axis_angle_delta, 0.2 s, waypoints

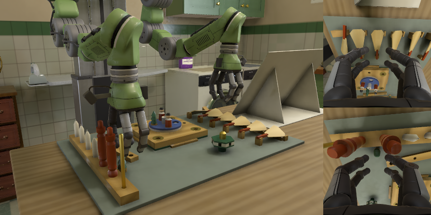R 596 -204 74, 0 0 -100, -100 5 0, 35, tips 18 -26 147, 18 26 147, -18 26 147, -18 -26 147. L 478 227 111, 0 -7 -100, 100 0 0, 38, tips 18 27 147, 18 -27 147, -18 -27 147, -18 27 147. Base. Camera 1112 -437 309, -82 52 -25, 54 84 -1

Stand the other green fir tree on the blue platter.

right position: 0.0 0.0 -1.7; gripper: 3.5; thumb: 0.0 0.0 0.0; index: 0.0 0.0 0.0; middle: 0.0 -0.1 0.0; ring: 0.0 0.0 0.0
left position: 0.0 0.0 0.0; gripper: 3.8; thumb: 0.0 0.0 0.0; index: 0.0 0.0 0.0; middle: 0.0 0.0 0.0; ring: 0.0 0.0 0.0
base: 0.0 0.0 0.0
